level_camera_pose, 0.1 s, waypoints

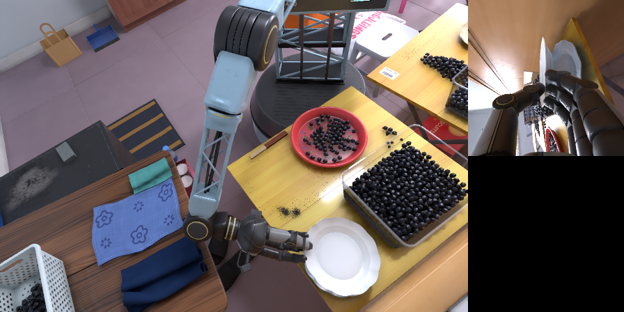R 37 791 194, 93 31 -20, -30 95 7, 0, tips 0 -14 175, 30 7 177, 0 9 178, -30 6 177. Camera 896, -15 84 52, 98 18 0
R509698298593531480470595507000t500500500i500500500m500500500r500500500

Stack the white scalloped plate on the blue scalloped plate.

R511707298589541480460591509001t500524487i500490496m500487494r500488494
